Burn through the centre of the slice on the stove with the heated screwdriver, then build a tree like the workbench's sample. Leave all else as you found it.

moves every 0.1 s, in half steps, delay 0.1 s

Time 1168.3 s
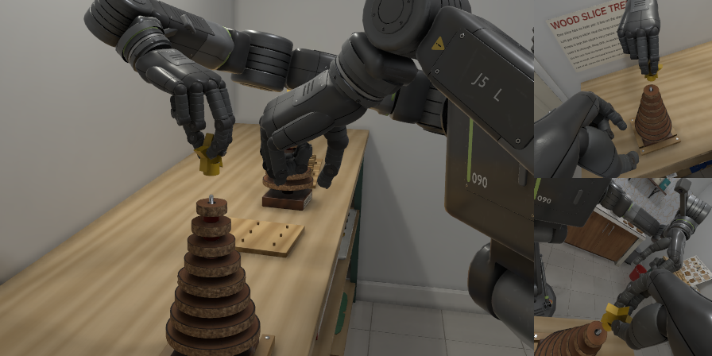C515 R484541441519598489578478441009t515536624i523560625m506560624r489543556l478542550e501519514 L513542409506591540599500484020t515478624i515429626m507457574r490460566l478461560e576535330

hold
hold
R500506500
R499516499
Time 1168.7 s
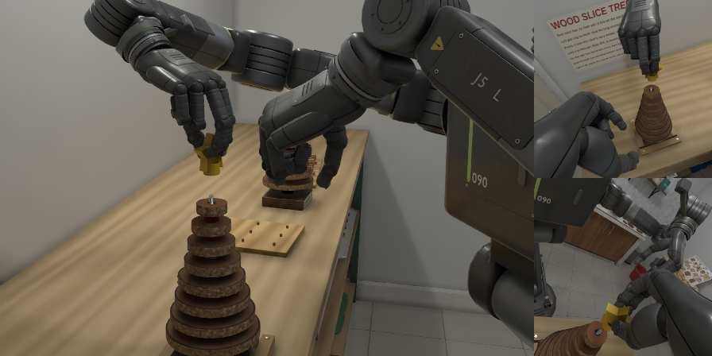C515 R484541441518598489578478441009t515536624i523560625m506560624r489543556l478542550e501519514 L513541409506591540599500484020t515478624i515429626m507457574r490460566l478461560e576535330

R499522499
R501524499
R501522501
R503518503
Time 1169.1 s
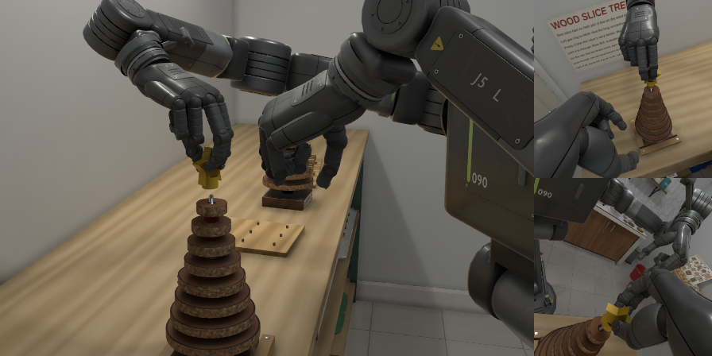C515 R484547440519598489577478441009t515536624i523560625m506560624r489543556l478542550e500523515 L512542409506591540599500484020t515478624i515429626m507457574r490460566l478461560e576535330

R503514503
R501512501
R501510501
R501508501
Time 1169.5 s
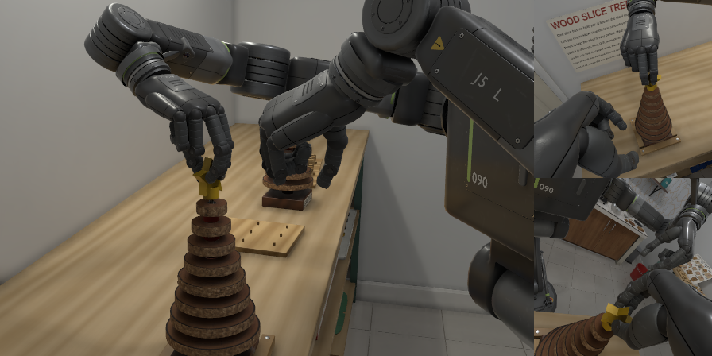C515 R484550440519598489577478441008t515536624i523560625m506560624r489543556l478542550e500524515 L513541409506591540599500484020t515478624i515429626m507457574r490460566l478461560e576535330

hold
hold
hold
L514494477
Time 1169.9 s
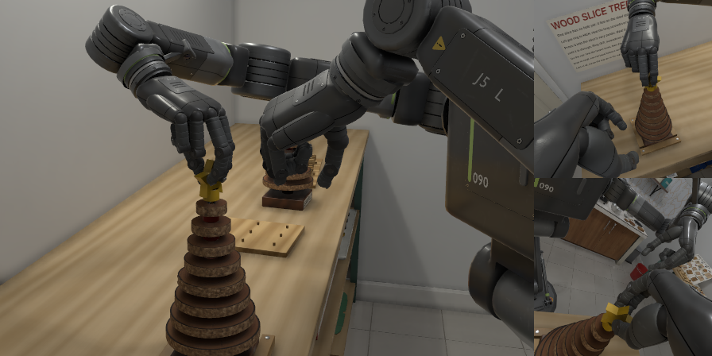C515 R484550440518598489578478441008t515537624i523560625m506560625r489543556l478542550e500524515 L513541409506591540599500484020t515478624i515429626m507457574r490460566l478461560e576535330

R500504503500504500500 L527490449
R502504504500532500500e507494551 L539486421
R502504504500564500500 L545484410
R502504507500588500500 L548482407
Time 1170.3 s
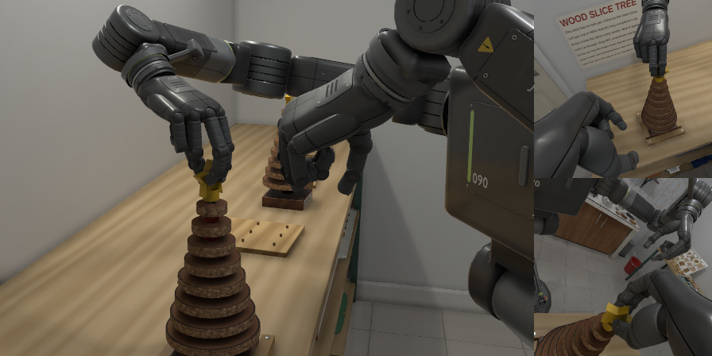C515 R484550440516598486568479430008t514537624i523560625m506561625r489543556l478542550e500524519 L518540397506591540599500485020t515478624i515429626m507457574r490460566l478461560e585536326

R500504508500598500500 L545484410
R502504507500598500500e545470601 L538488423
R503504506500592500500t504524489i498486495m500487494 L530490440
R503504506497582500500e545438554 L519492460
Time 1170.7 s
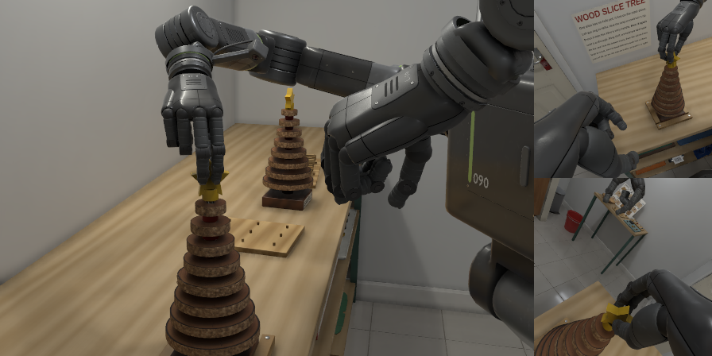C515 R484550441504598480509480402008t514537624i523560625m506561625r489543556l478542550e507520541 L527537379506591540599500485020t515478624i515429626m507457574r490460566l478461560e603537321

R503504506497570500500
R503504506499564499500
R502504504499564499500
R503504506500564500500
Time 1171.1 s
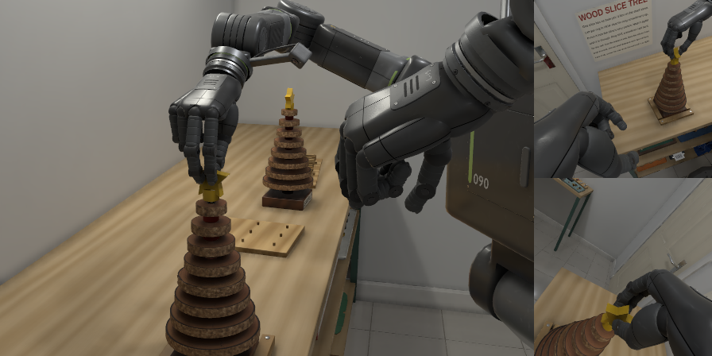C515 R484550441494598479460479411008t514537623i524560625m507561625r489543556l478542550e515507549 L529536375506591540599500484020t515478624i515429626m507457574r490460566l478461560e607537321

R503504506500564500500e505464477
R503504503500564500500
R503504503500578500500
R503504503500592500500t505524490m498486494e494442405
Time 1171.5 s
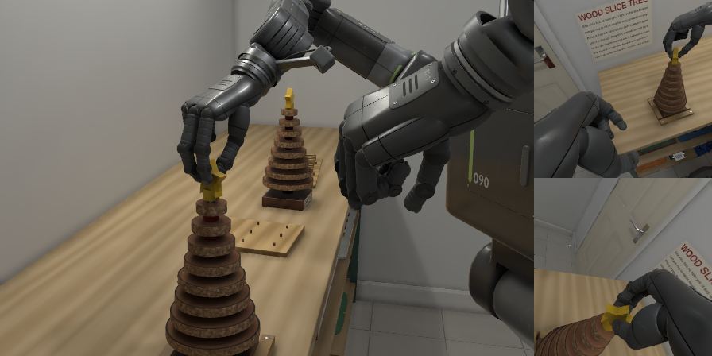C515 R485550441485598484425478438008t514537623i524560625m507561625r489543556l478542550e517498544 L529536375506591540599500484020t515478624i515429626m507457574r490460566l478461560e607536321

R503504500500602500500
R501504499500604500500e501446360
R501504499501606499500
R501504501501606499500e510478357
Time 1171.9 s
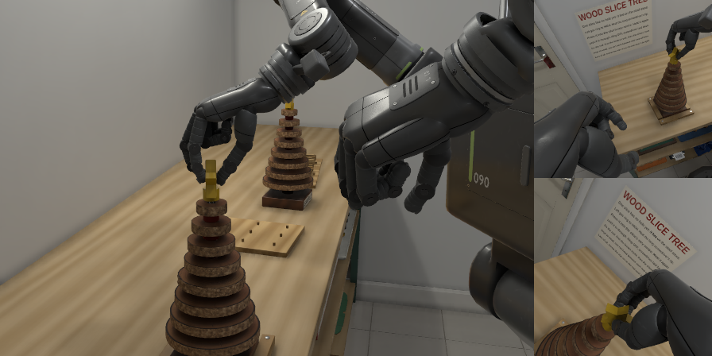C515 R485550441478598497402478503008t515537624i524560625m506561625r489543556l478542550e516487521 L529537375506591540599500484020t515478624i515429626m507457574r490460566l478461560e607536321

R501504501501606499500
R500504500503604500500
R500504500503598500500e512520389 L500498503
R500504500501588501500t504521491i498489496m500489495
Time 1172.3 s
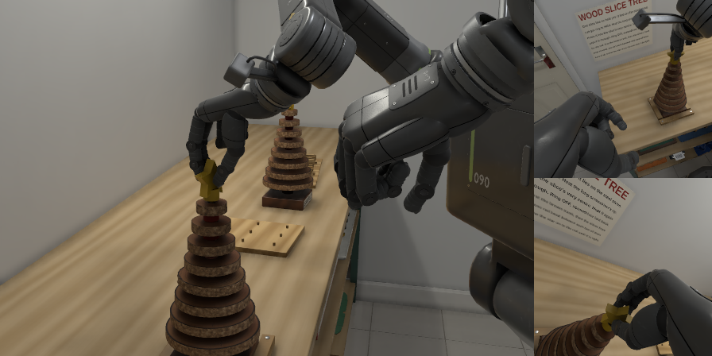C515 R485550440484598514436479574008t515536624i524559625m505560625r489543556l478542550e518486490 L529537375506591540599500484020t515478624i515429626m507457574r490460566l478461560e607536321

R501504501500558500500t502509497i499495498m500495498
R502504504500524500500t500499500i500501500m499500500
Rt500499500m500501500
Rt500499500i500502500m500502500
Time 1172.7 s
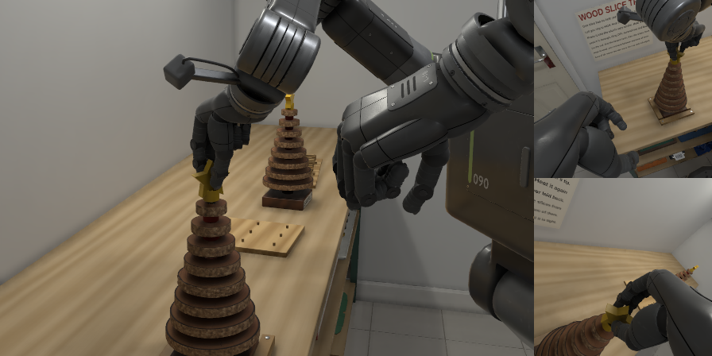C515 R485550440488598518457479588011t515534624i524560625m505561625r489543556l478542550e519489483 L529537375506591540599500484020t515478624i515429626m507457574r490460566l478461560e606536321

R503500503t500499500i500503500m500502500
Rt500496500i500505500m500505500r500500501
Rt500494500m500503500r501497503l500499501
Rr500498506l501498505
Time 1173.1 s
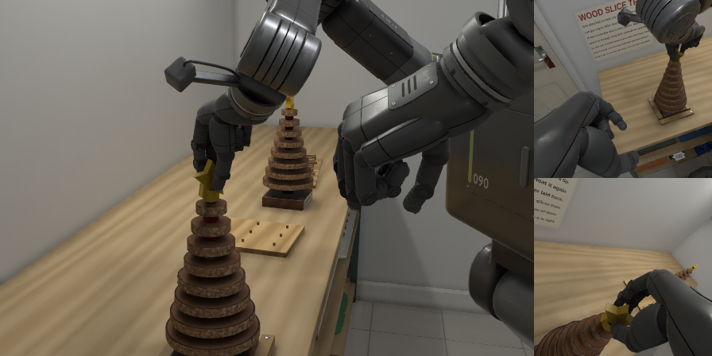C515 R486551440488598518457479588018t515531624i524564625m505565625r490542556l478542550e519489483 L529537375506591540599500484020t515478624i515429626m507457574r490460566l478461560e607536321

Rm501501500r500499504l500499504
Rr500500503l501499506
R500488503r500500502
R502474504500498500500r500500502l501499504e513484498
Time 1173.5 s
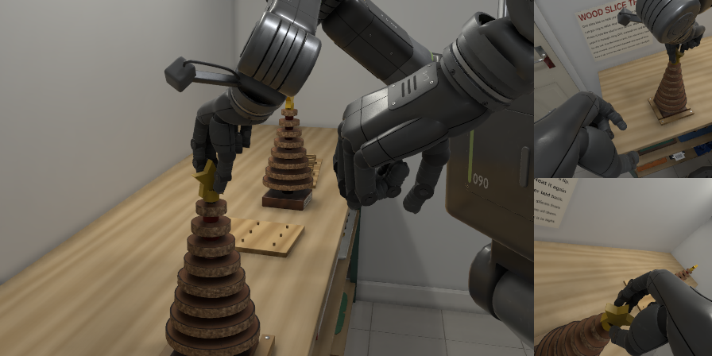C515 R485550440488598518457478588024t515527624i524566625m506566625r490540562l479539557e519489483 L529537375506591540599500484020t515478624i515429626m507457574r490460566l478461560e607536321

R503464503501474501500r500500502l500500502e531456511
R503464503503442503500r500500502e535444536
R503474506506418503500r500500502l500500501
R503488508507406501500r500500502
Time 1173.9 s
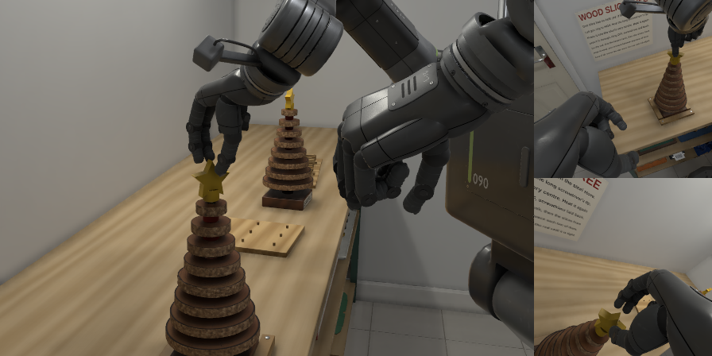C515 R485544440482597516435476572024t515527624i524566625m506566625r490540564l478539559e524482487 L529537375506591540599500484020t515478624i515429626m507457574r490460566l478461560e607536321

R502496507508400500500
R502498504508398500500
R502500504507398498500
R502498504508398497500
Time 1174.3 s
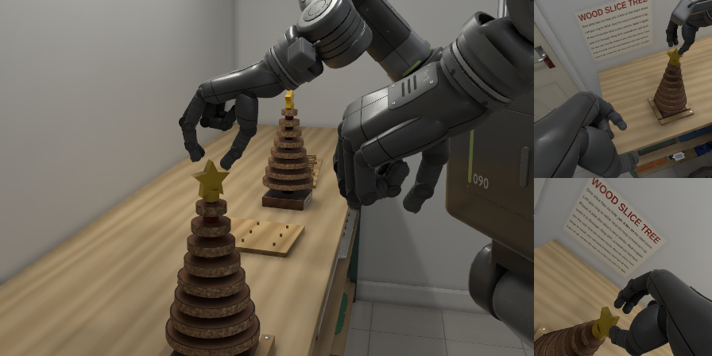C515 R485544440474596506404474508024t515527624i524566625m506566625r490540566l478539560e523479508 L529536375506591540599500484020t515478624i515429626m507457574r490460566l478461560e607536321

R500498506510398496500e487546626
R499500504510400496500
R497498506510408496500
R496500504508420494500
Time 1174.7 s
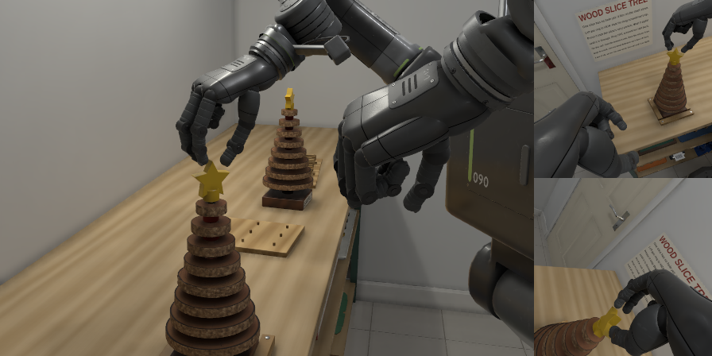C515 R486544440477597495423479440024t515527624i524566625m506566625r490540566l478539560e520488534 L529536375506591540599500484020t515478624i515429626m507457574r490460566l478461560e607536321

R494498503508426494500
R494498500508428494500
R497498500508430494500e463576506
R497498500511428494500e450594488
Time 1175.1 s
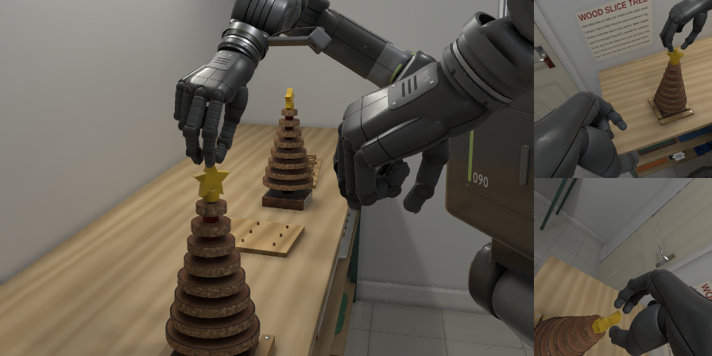C515 R485543440485598491464486408024t515527624i524566625m506566625r490540566l478539560e517499544 L529536375506591540599500484020t515478624i515429626m507457574r490460566l478461560e607536321

R496500504514418491500e448590464
R496500502515410490500
R499500499515410490500
R501496499513420493500
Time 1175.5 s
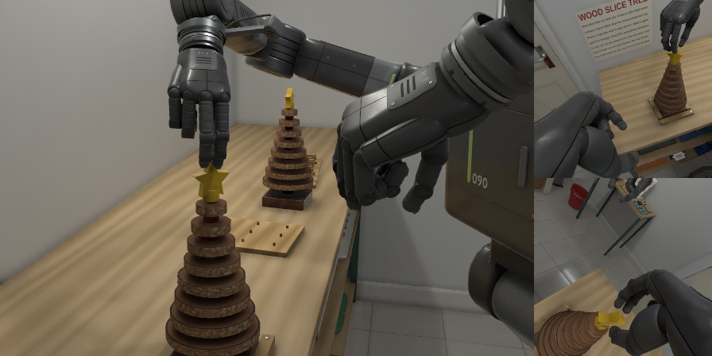C515 R484544441496600495522496403024t515527624i524566625m506566625r490540566l478539560e507516537 L529537375506591540599500484020t515478624i515429626m507457574r490460566l478461560e607537321

R503498500507450496500
hold
hold
R502498504501500501500
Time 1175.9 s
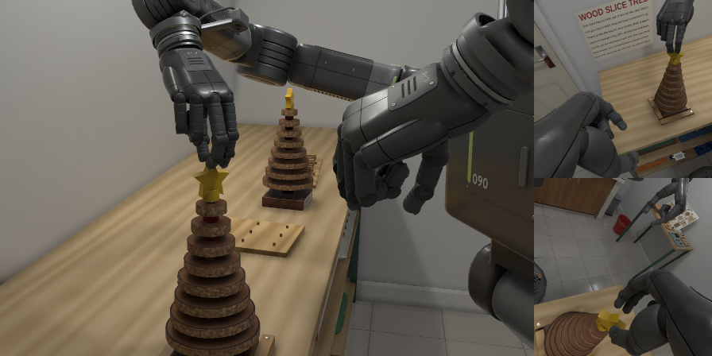C515 R485544440500600499550499413024t515527624i524566625m506566625r490540566l478539560e503518525 L529537375506591540599500484020t515478624i515429626m507457574r490460566l478461560e607536321

R500498503
hold
R501502501
R501514501500502500500
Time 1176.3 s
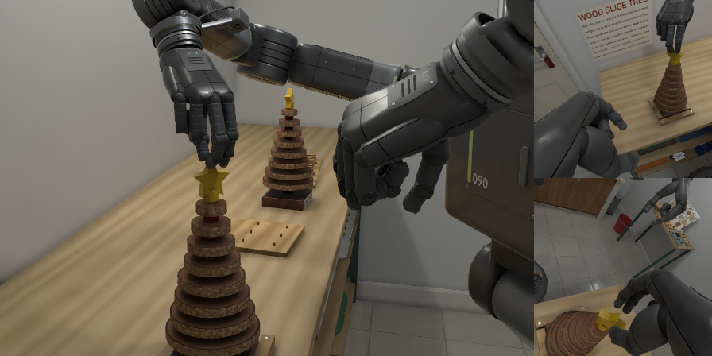C515 R485544440500600500550500413024t515527624i524566625m506566625r490540566l478539560e503518525 L529537375506591540599500484020t515478624i515429626m507457574r490460566l478461560e607536321

R502526504
R502526504500502500500
R500520503t500502500i500499500m500498500e500504506
R500512503t500508500i500493500m500493500 Le503494500
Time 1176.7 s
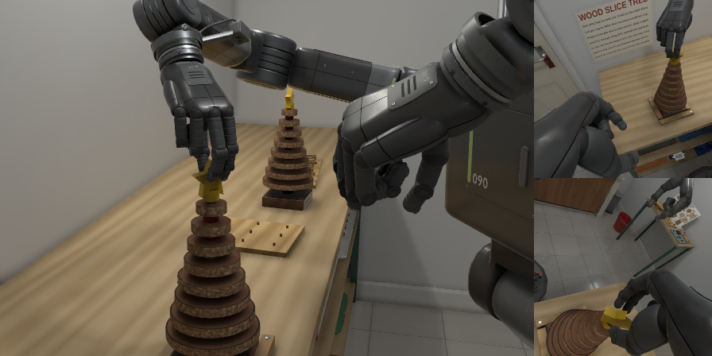C515 R485548440500600500549500413024t515527624i524566625m506566625r490540566l478539560e502520526 L529537375506591540599500484020t515478624i515429626m507457574r490460566l478461560e607536321

Rt500502500i499500500m500499500
Rt501511497i499496499m500496498r500500498l501500498
Rt500502500i500501500m500501500r500500501l501500500
Ri500502501m500501501r500500501
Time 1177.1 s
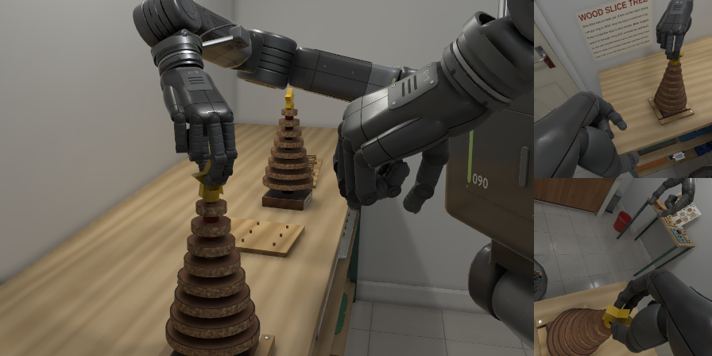C515 R485550440500600500549500413012t515535623i523562625m506562624r490540565l479539559e502520527 L529536375506591540599500484020t515478624i515429626m507457574r490460566l478461560e607536321

Rt500501500i500499500m500499500r500500501
Rt502514495i499492498m499492497r500500497l500500498
Rt503523491i498486496m499487495
Rt503523490i498488496m499487495r500500497l501500497
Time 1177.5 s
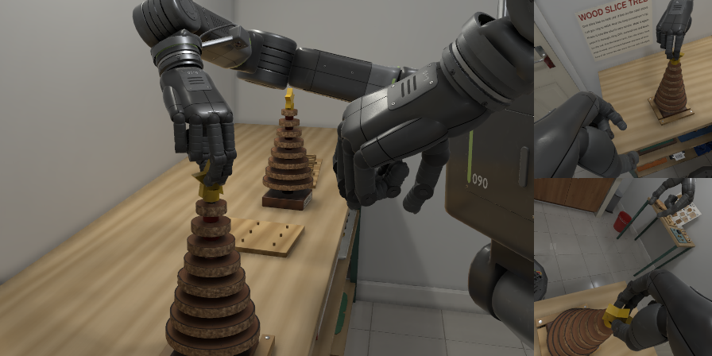C515 R484550440500600500549500413010t515536623i523561625m506561624r490540564l479539558e502520527 L529537375506591540599500484020t515478624i515429626m507457574r490460566l478461560e607536321

R503498503500506500500t503523490i498488496r500500497l501500497
R501498501500532500500
R500498503500564500500r500500497l500500498
R502498504500588500500r500500497l500500498e525468557
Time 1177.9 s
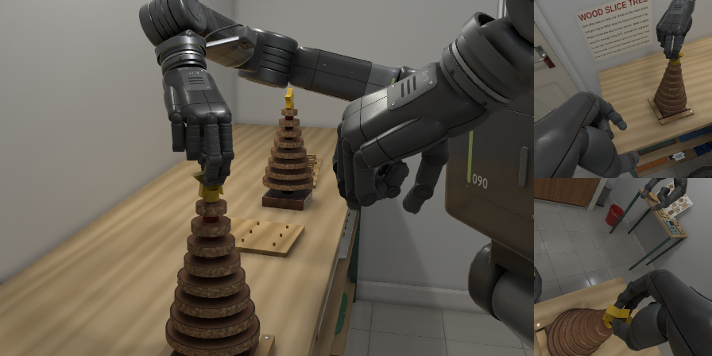C515 R484550440500600501528501404008t515537623i523560625m506561624r490540561l479539555e504519532 L529537375506591540599500484020t515478624i515429626m507457574r490460566l478461560e607536321

R502498504499598501500
R501498501499598501500t502523490r500501497l500501498e532442536
R501498501500596500500e530432515
R500498503500594500500
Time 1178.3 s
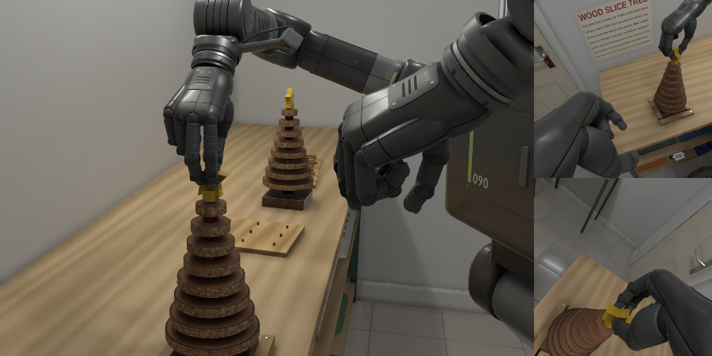C515 R485550440500600500468500405008t515537623i523560625m506561625r490540558l479540553e509511539 L529537375506591540599500484020t515478624i515429626m507457574r490460566l478461560e607536321

R500498503500594500500r500501499l500501499
R500498503500596500500e517436456
R500498503500600500500
R500498503500604500500m500488494r499501499l500501499
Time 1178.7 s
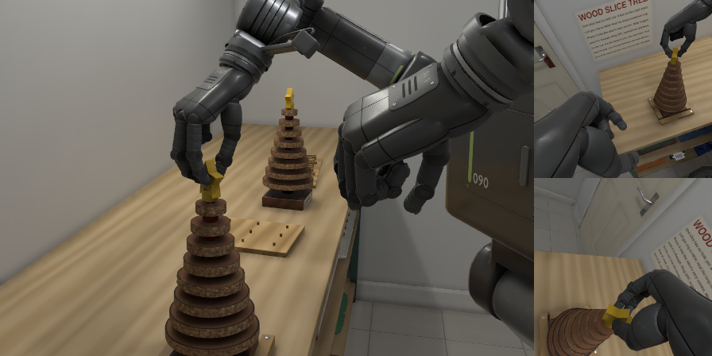C515 R485550440500600500415500447008t515537623i523560625m506561625r490541557l478541552e513498534 L529537375506591540599500484020t515478624i515429626m507457574r490460566l478461560e607536321

R500498503500604500500e512448406
R500498503500604500500
R500498503500604500500
R500500503500604500500e511484399
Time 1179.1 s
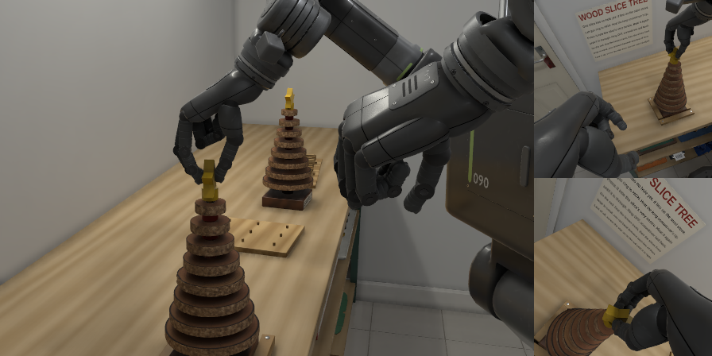C515 R485550440500600500402500519008t515537623i523560625m507561625r490542556l478542551e516487516 L529536375506591540599500484020t515478624i515429626m507457574r490460566l478461560e607536321

R500500503500604500500
R502498504500598500500e515496412
R502498504500588500500t503522491i499490496m499488495r500501500
R502498504500562500500t501511496i499495498m499494498
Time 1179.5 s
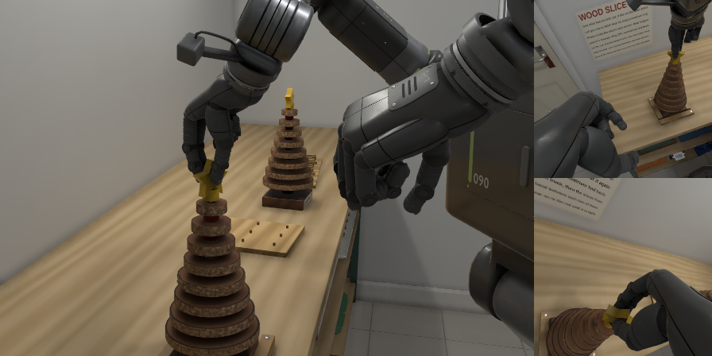C515 R485550440500600500440500580008t515537623i523560625m507561624r490542556l478542551e518485497 L529537375506591540599500484020t515478624i515429626m507457574r490460566l478461560e607536321

R500498503500528500500t501500500i500501500m499500500r500499500
Rt500499500m500501500r500499500
Rt500499500i500502501m500502500
Rt500499499i500503500m501502499
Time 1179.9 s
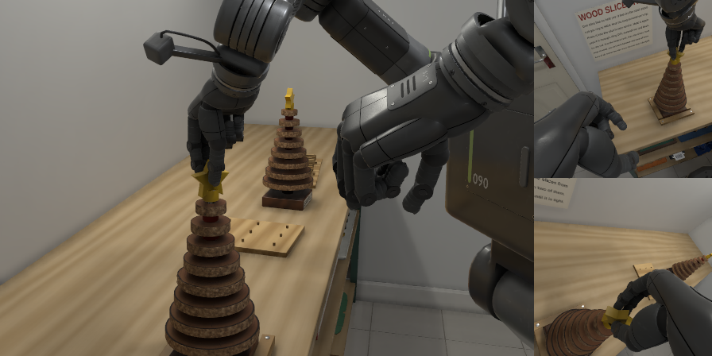C515 R485550440500600500457500590013t515533624i523561625m507562625r490542556l478542551e518487491 L529536375506591540599500484020t515478624i515429626m507457574r490460566l478461560e607536321

Rt500498500i500504500m500503500
Rt500498499i500502500
Ri500501500
R502490504
